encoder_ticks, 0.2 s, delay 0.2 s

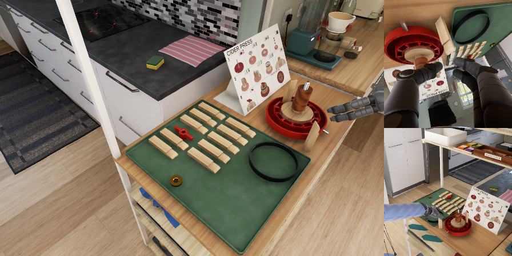R joints 58 98 -92 130 -11 -7 8, 572 -455 197, 63 42 -65, -26 91 33, 23, tips 0 -24 176, 15 22 178, -15 22 177. Torso joints 898. Base. Camera 296 295 736, 61 -38 -69, -53 -85 -1
2705,3165,1004,3523,1921,1974,2140,23,0,-24,176,15,22,178,-15,22,177,898,0,0,2048

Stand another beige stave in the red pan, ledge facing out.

2776,3037,1140,3542,1467,1834,2560,16,0,-20,176,15,17,177,-15,19,178,898,0,0,2048
